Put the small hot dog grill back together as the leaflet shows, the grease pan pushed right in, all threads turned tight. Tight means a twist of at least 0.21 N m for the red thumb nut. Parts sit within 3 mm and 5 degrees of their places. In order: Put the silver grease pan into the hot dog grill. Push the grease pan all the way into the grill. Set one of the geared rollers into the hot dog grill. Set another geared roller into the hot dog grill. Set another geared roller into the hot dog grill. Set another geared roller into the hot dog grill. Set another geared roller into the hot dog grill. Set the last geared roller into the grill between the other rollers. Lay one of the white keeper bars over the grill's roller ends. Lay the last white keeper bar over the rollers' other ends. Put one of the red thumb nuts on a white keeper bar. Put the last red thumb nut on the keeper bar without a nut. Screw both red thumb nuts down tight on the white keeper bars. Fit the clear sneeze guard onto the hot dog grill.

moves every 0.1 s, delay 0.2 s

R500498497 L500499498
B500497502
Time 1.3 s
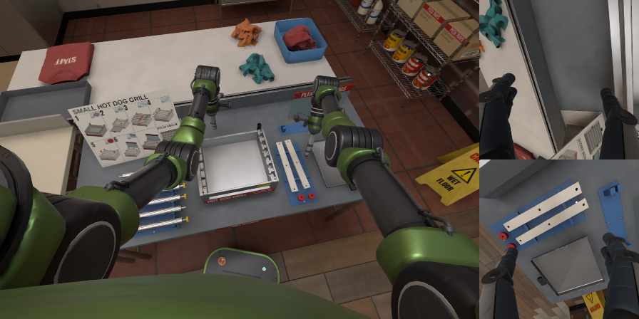C563 R573698377500600500518500598126t500425646i512574647m488574647e565611313 L475694412508588547484548414126t500575645i512426647m488426647e458631315

B501490506
R500498496 B502479513
B503468519
B503459525
B504451530
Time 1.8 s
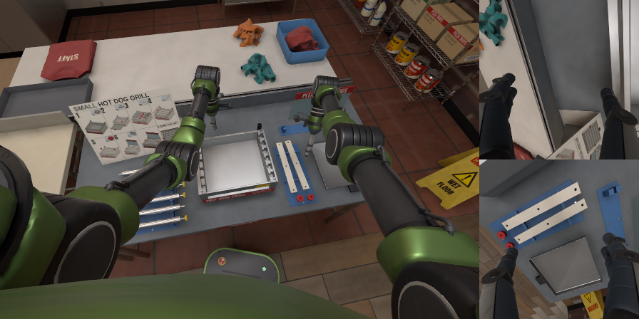C563 R574697377500600500518500598126t500425646i512574647m488574647e567610313 L476694412509588547485548413126t500575645i512426647m488426647e459631316

B505444534
B506438538
B507435540
B507433542
B507433541
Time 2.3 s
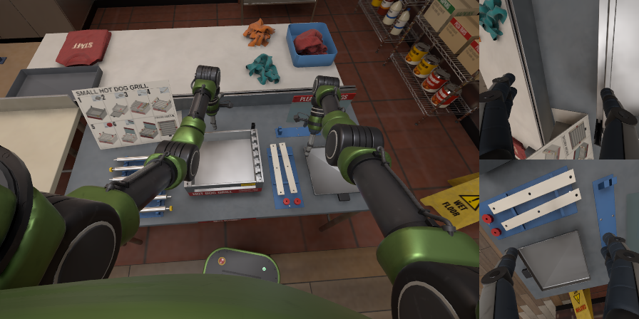C562 R573698377500600500518500598126t500425646i512574647m488574647e564611313 L475694412508588547485548414126t500575645i512426647m488426647e456631317

B506434541
B506437538
L499499499 B506442535
B505449531
B504457527
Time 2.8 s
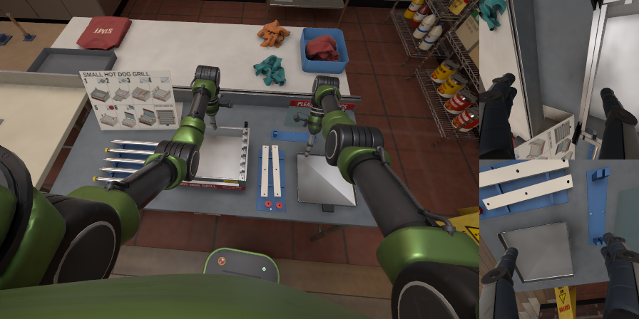C562 R572698377500600500518500598126t500425646i512574647m488574647e563611313 L475694412508588547484548414126t500575645i512426647m488426647e455631317

B503466522
B502476515
B501487508
hold
hold
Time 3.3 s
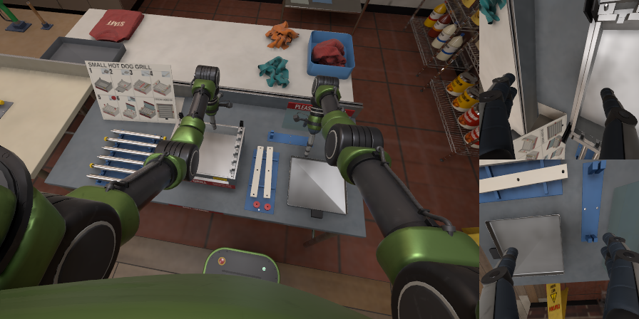C563 R572698377500600500518500598126t500425646i512574647m488574647e563611313 L474694412508588547484548413126t500575645i512426647m488426647e455631316

hold
hold
hold
hold
R510508496504495501500t500507500i500493500m500493500 L514498497502495499500t500492500i500508500m500508500
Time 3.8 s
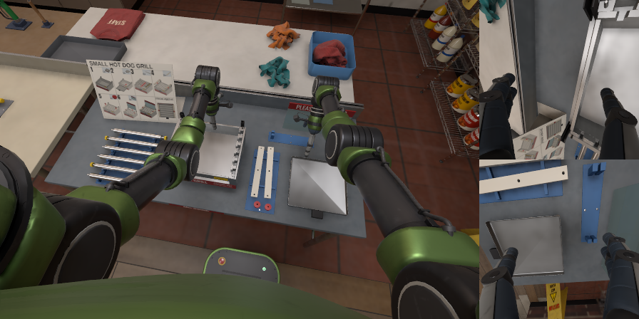C563 R573698376500600500518500598126t500425646i512574647m488574647e566611313 L475694412509588547485548413126t500575645i512426647m488426647e458631315

R518519495508489502500t500512500i500488500m500488500 L527498494504489497500t500488500i500512500m500512500
R530532490513480503500t500511500i500489500m500489500 L546498488505482494500t500489500i500511500m500511500
R539538484515472503500t500510499i500490499m500490499 L560498481505476492500t500489500i500511500m500511500
R545539476516466502500t500511500i500489500m500489500 L569497473503473489500t500489500i500511500m500511500
R547535470515463501500t500511500i500489500m500489500 L573497465501470488500t500489500i500511500m500511500
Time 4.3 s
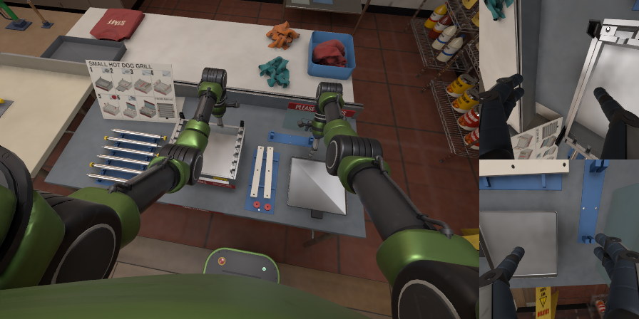C563 R578704376497600508505492600107t500437646i512561647m488561647e567616309 L483694411506586551496551414107t500563646i512438647m488438647e460633313

R547529465513461499500t500512500i500488500m500488500 L572498458499469487500t500489500i500511500m500511500
R544522461511460497500t500511500i500489500m500489500 L569499454497468487500t500489500i500511500m500511500
R542515455508460495500t500511500i500489500m500489500 L566499451496468486500t500489500i500511500m500511500
R540509448504460493500t500511500i500488500m500488500 L564499448494468486500t500489500i500511500m500511500
R539508441500460491500t500512500i500488500m500488500 L560501444492469486500t500489500i500512500m500512500
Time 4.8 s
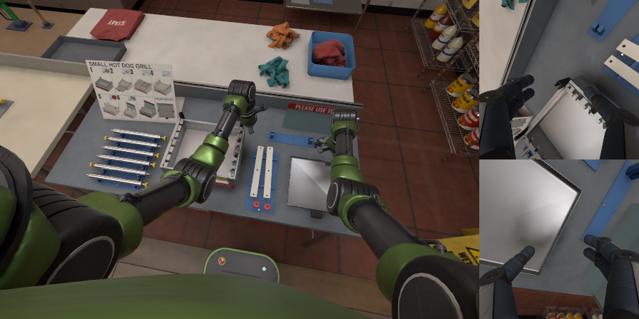C562 R593716367489597522463476590076t500453646i512546647m488546647e570636289 L507693399498585553533550420076t500547646i512454647m488454647e468638304

R538511436497461489500t500512500i500488500m500488500 L555503440489471487500t500488500i500512500m500512500
R536519433495461488500t500502500i500499500m500499500 L551510438487473488500t500495500i500504500m500504500
R535525433493463488500t500507498i500494499m500494499 L548516438486475488500t500492498i500506499m500506499
R531529435491465488500t500504500i500496500m500496500 L545526440485477489500t500496500i500504500m500504500
R527529439490468489500t500505500i500495500m500495500 L543534442485478490500t500494499i500505499m500505499
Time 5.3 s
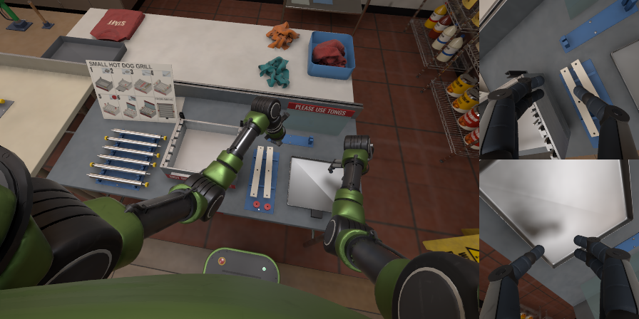C562 R610722343489598516418482555046t500468646i512531647m488531647e568649267 L532695376494592540572532438045t500531646i512469647m488469647e473642294

R520524449490474490500t500504499i500496499m500496499 L540543446485480491500t500486496i500511497m500511497
R514518461492480492500t500513496i500489497m500489497 L536549448486481492500t500497500i500502500m500502500
R508510476495488495500t500504499i500497499m500497499 L530554449486482493500t500503501
Rt500507499i500495499m500495499 L525555449486482494500
Rt500494503i500504502m500504502 L520554449487482495500
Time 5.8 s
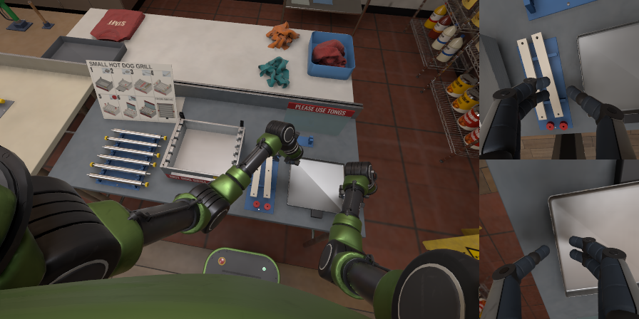C562 R619731323498600502402498522025t500480643i512521645m488521645e564654252 L548709355496598520590512457026t500521644i512477646m488477646e476644288

Rt500494502 L516550452488483496500
L511541459490485497500
L507531469492489497500
Ri500501500m500501500 L503518480495493498500
hold
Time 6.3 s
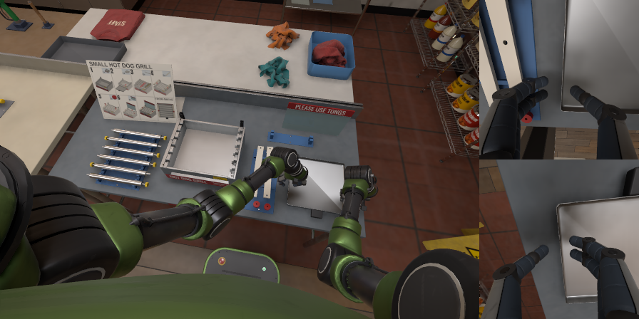C562 R620732321500600500402500519032t500475645i512524647m488524647e563654250 L555729337499600503597502477033t500526645i512475646m488475646e478645283

hold
hold
L498500499
hold
hold
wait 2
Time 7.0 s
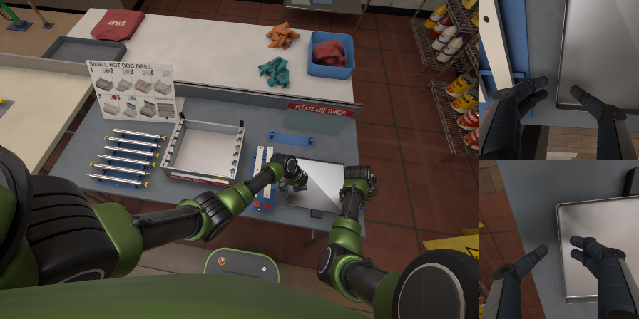C562 R620732321500600500402500519033t500474645i512525647m488525647e563654250 L556732333500600500598500481033t500526645i512475646m488475646e478645282

R498498499 L498498499
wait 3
R498503500t500503500i500496500m500496500 L499503501t500497500i500503500m500503500
R499508501t500505500i500495500m500495500 L499508502t500496500i500505500m500505500
R499514502i500495500m500495500 L499514502t500496500
R500518502t500505500i500495500m500495500 L499518502t500496500i500505500m500505500
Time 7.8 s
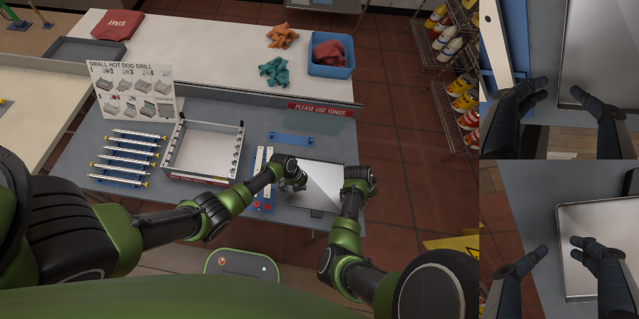C562 R620732321500600500402500519032t500475645i512524647m488524647e563654250 L555732333500600500598500481032t500525645i512476646m488476646e478646282

R499518501t500505500i500495500m500495500 L499518501t500496500i500505500m500505500
R499515500t500505500i500495500m500495500 L499516500t500496500i500505500m500505500
R499510499t500505500i500495500m500495500 Lt500496500i500505500m500505500
Rt500505500i500495500m500495500 Lt500496500i500505500m500505500
Rt500505500i500495500m500495500 Lt500496500i500505500m500505500
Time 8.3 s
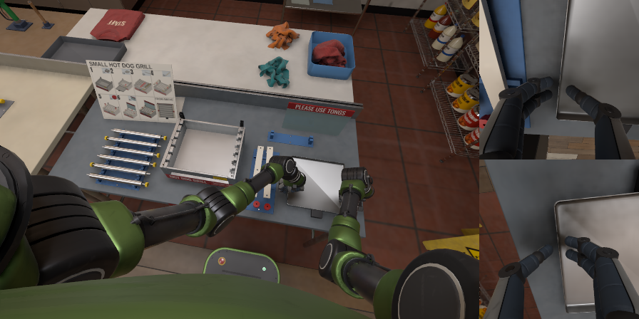C562 R620738321500600500402500519016t500483645i512516647m488516647e564654253 L555739334500600500598500481018t500519645i512483647m488483647e481643285

Rt500505500i500495500m500495500 Lt500496500i500505500m500505500
Rt500505500i500495500m500495500 Lt500496500i500505500m500505500
Rt500505500i500495500m500495500 Lt500496500i500505500m500505500
Rt500499500i500495500m500495500 Lt500496501i500505500m500505500
Rt500504498i500497499m500497499 L498501499t500496501i500502500m500502500
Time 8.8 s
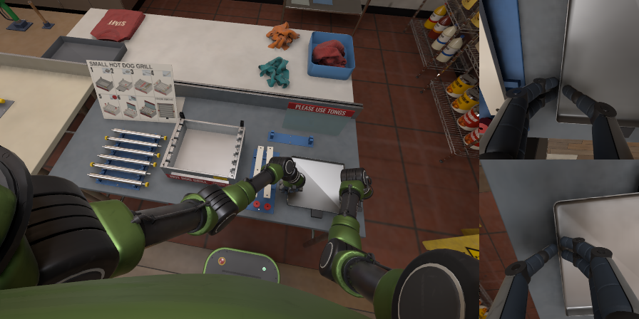C562 R620740322500600500402500519002t500490646i512509647m488509647e565653253 L556740334500600500598500481005t500513645i512490647m488490647e482643286

Rt500513493i500491495m500491495 Lt500496500i500500499m500500499
Rt500521489i500486493m500486493 Lt500496498i500505498m500505498
Rt500521488i500485492m500485492 Lt500488494i500512495m500512495
Lt500482490i500518492m500518492
R499499499 L498500499t500480489i500518491m500518491
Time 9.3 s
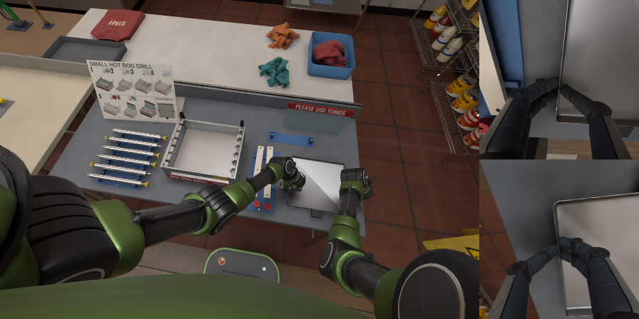C562 R620740322500600500402500519000t500492645i512507646m488507646e565653253 L556739334501600500598499481000t500509646i512492647m488492647e482643286

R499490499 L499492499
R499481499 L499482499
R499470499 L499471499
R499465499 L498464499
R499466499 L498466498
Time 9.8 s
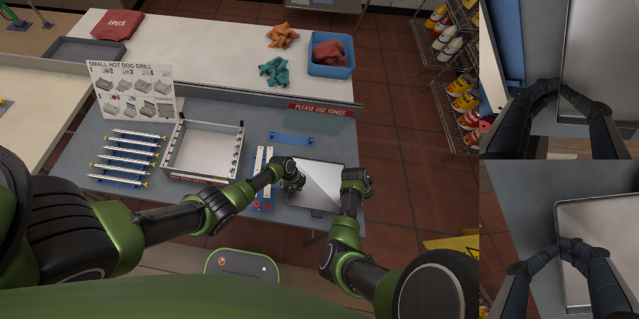C562 R620737321499600500402499519000t500493644i512507645m488507646e564654252 L555737334500600500598500481000t500508645i512494646m488494646e481643285

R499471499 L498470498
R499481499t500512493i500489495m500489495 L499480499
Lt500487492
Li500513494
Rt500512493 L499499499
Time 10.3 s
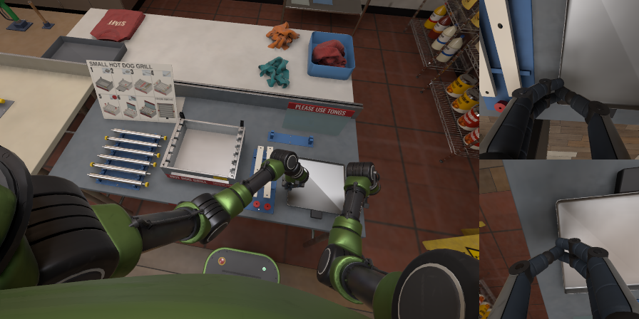C562 R620726322500600500402500519000t500499641i512503644m488503644e563654250 L556726334500600500598500481000t500502642i512498644m488498645e477646282

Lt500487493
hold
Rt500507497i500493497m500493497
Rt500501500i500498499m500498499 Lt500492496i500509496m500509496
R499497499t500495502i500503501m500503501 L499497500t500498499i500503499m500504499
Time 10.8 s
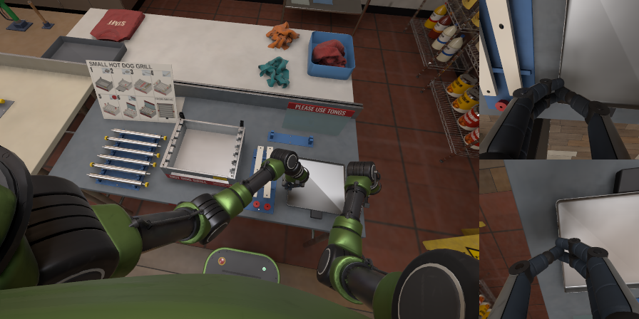C562 R620726322500600500402500519000t500499641i512503644m488503644e563654249 L555726334500600500598500481000t500502642i512499645m488499645e476647281

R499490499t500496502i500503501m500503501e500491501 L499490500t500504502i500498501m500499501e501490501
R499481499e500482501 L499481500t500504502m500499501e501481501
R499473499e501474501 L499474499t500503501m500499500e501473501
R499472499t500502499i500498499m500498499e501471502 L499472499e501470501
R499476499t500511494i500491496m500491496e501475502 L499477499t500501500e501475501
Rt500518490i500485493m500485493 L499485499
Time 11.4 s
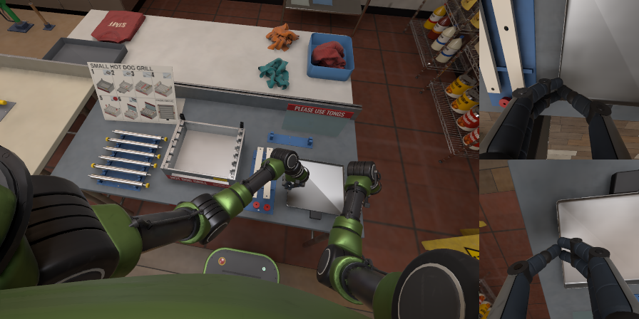C562 R620725321500600500402500519000t500494644i512506645m488506645e563654249 L555726334500600500598500481000t500506644i512497646m488497646e476647281

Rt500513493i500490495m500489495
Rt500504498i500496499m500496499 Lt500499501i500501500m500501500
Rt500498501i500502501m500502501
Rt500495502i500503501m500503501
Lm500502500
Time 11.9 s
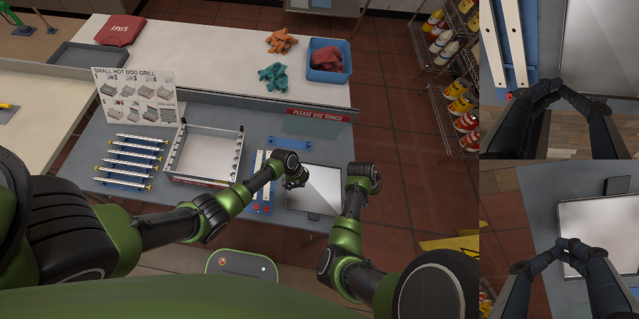C562 R620726322500600500402500519000t500498642i512503644m488503645e563654250 L556726334500600500598500481000t500507644i512497646m488497646e476646281

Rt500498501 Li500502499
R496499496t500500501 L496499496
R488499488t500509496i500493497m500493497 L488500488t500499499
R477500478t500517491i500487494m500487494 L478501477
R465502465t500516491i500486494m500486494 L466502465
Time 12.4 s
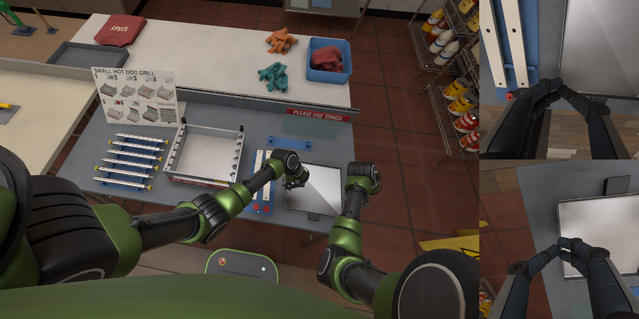C562 R620726321500600500402500519000t500494644i512506645m488506646e563654249 L555726334500600500598500481000t500506645i512497646m488497646e476647281

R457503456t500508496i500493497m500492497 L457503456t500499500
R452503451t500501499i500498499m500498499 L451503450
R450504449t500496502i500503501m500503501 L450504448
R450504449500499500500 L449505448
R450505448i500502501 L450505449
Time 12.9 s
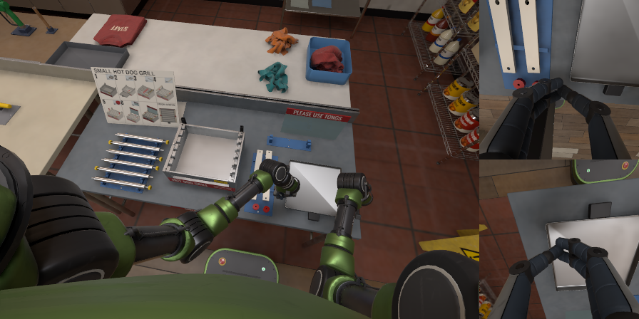C562 R608727310500600500402500519000t500497642i512504645m488503645e555656235 L544727322500600500598500481000t500506644i512497646m488497646e463653269

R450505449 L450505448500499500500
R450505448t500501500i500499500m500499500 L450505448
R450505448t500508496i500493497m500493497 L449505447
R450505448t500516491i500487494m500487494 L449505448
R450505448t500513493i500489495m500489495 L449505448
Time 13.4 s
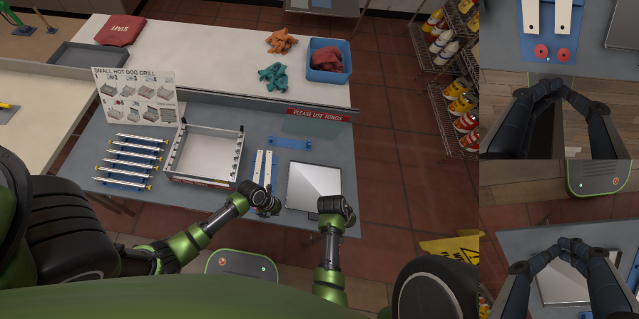C562 R589729291500600500402500518000t500495644i512506646m488506646e549653213 L525729303500600500598500482000t500506644i512497646m488497646e443656251

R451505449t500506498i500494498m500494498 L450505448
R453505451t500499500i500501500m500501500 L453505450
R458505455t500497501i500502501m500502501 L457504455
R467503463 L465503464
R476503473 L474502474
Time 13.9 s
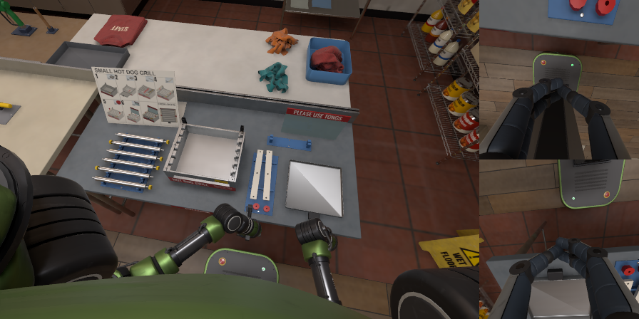C562 R570731272501600501402501518000t500497643i512504645m488504645e559646194 L506731284500600500598500482000t500506644i512497646m488497646e423651236

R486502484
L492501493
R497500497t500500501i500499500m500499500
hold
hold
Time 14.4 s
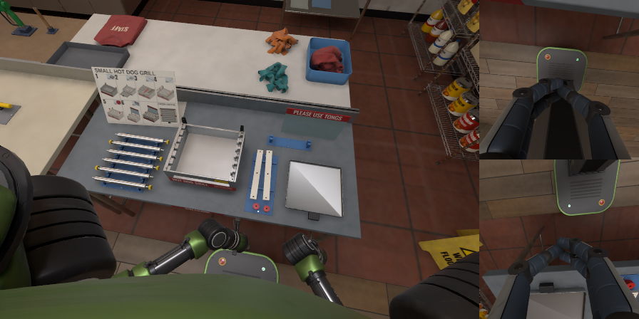C562 R561732262500600501402500518000t500496643i512505646m488505646e573643192 L496732274500600500598500482000t500506644i512497646m488497646e412646231

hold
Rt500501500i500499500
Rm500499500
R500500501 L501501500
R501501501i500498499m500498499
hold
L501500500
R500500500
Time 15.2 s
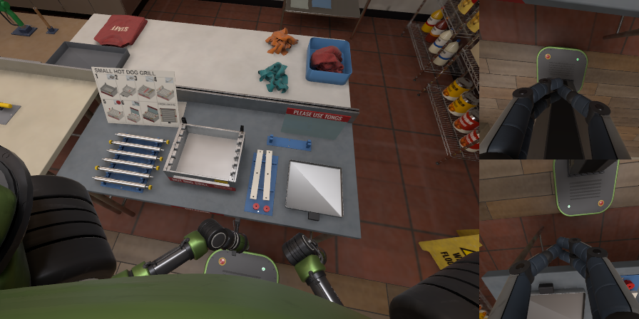C562 R560732262500600500402500518000t500496644i512505646m488505646e573643192 L496732274500600500598500482000t500506644i512497646m488497646e412646231

hold
hold
R499499513i500499500m500499500 L510498508i500501500m500501499
R498497528500500501500t500493501i500505501m500506501 L521495518t500506501i500494501m500494500
R502494548t500484501i500513500m500513500 L536491531t500515501i500488500m500488500
R509490562500501502500t500480501i500519500m500519500 L547489542t500518501i500483500m500483500
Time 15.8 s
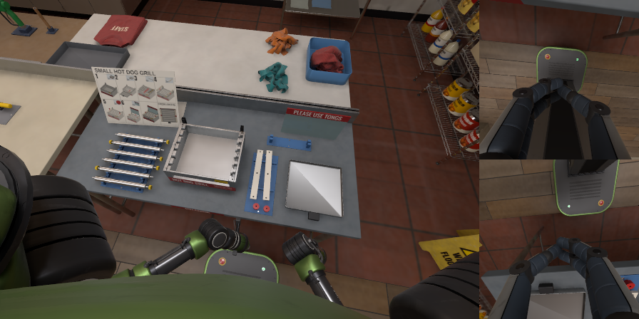C562 R561732263500600500402500518000t500496644i512505646m488505646e573643192 L497732274500600500598500482000t500506644i512497646m488497646e413646231

R517489572t500485500i500516500 L556488549t500514500i500482500m500483500
R524489577501501501500 L560489553500501500500
R530492578m500504500 L561492555
R534494576 L561496556
R539497573501501500500 L560502556
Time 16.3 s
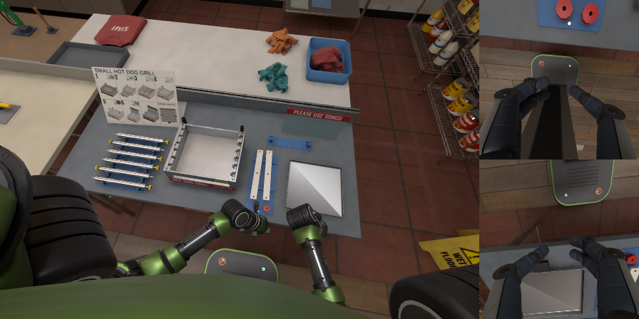C562 R565729287498600500402497519032t500475645i512524647m488524646e560651205 L516728290500600500598500482031t500525645i512476647m488477646e429653241

R544499569 L559508556500501500500
R552500563 L557516556
R558502558500500499500 L555523554
R563506552500500498500 L552529551
R566511548 L547531547
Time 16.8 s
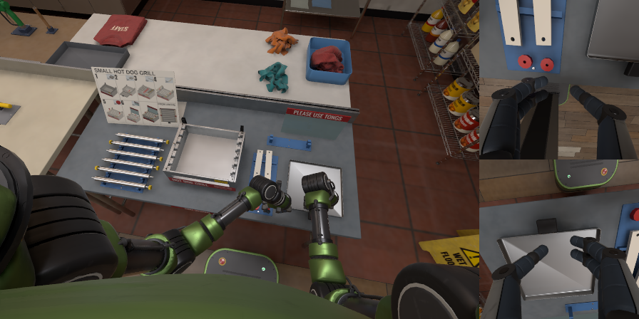C562 R581728314497600501402497520034t500474645i512525647m488525646e555656230 L539731311500600499598500481034t500526645i512475647m488476646e454655260

R567517544500500497500 L536526539
R566522540500500497500 L525519530
R564526534 L513511519
R561526527
R551522518
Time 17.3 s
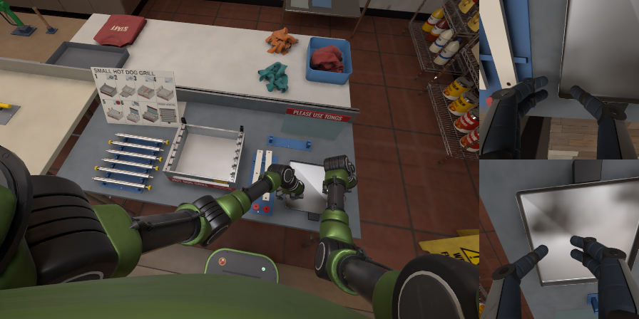C562 R606734332499600500402499520034t500474645i512525647m488525646e561653254 L554741327500600499598500481034t500526645i512475647m488475646e477647280

R539516510
R523509504 L499499499
R512504501
hold
hold
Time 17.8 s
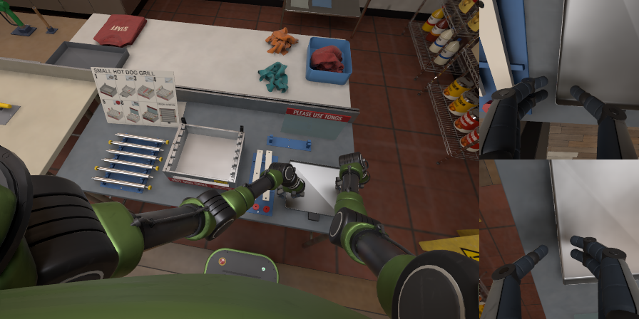C562 R623742338500600500402500520034t500474645i512525647m488525646e572646271 L555742329500600500598500481034t500526645i512475647m488475646e480644283

L499499499
hold
hold
hold
R498498499
L498498498
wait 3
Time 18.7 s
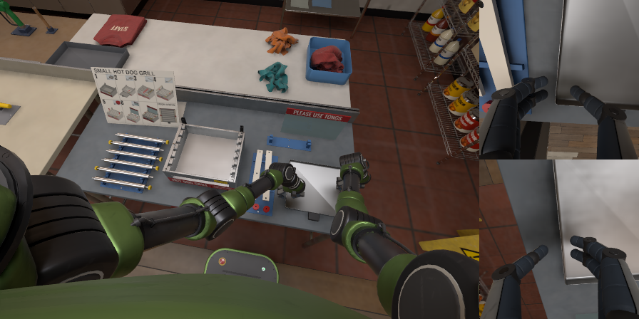C562 R624742338500600500402500520034t500474645i512525647m488525646e573646272 L555742329500600500598500481034t500526645i512475647m488475646e480644283

hold
R498503500t500504500i500495500m500495500 L498504501t500495500i500505500m500504500
R497508501 L497509502
R497514502t500504500i500495500m500495500 L497515502i500505500m500504500
R497518502t500504500i500495500m500495500 L497519502t500495500i500505500m500504500
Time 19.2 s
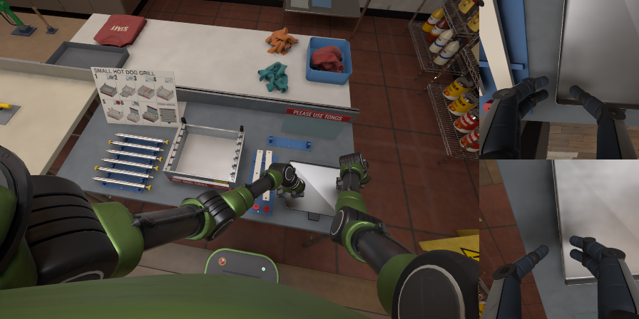C562 R624743338500600500402500520030t500476645i512523647m488523646e573646272 L555743329500600500598500481029t500523645i512477647m488477646e480644283

R498519501t500504500i500495500m500495500 L498519501i500505500m500504500
R498516500t500504500i500495500m500495500 L498516500t500496500i500505500m500504500
Rt500504500i500495500m500495500 L498510499t500495500i500505500m500504500
Rt500504500i500495500m500495500 Li500505500m500504500
Rt500504500i500495500m500496500 Lt500496500i500505500m500504500
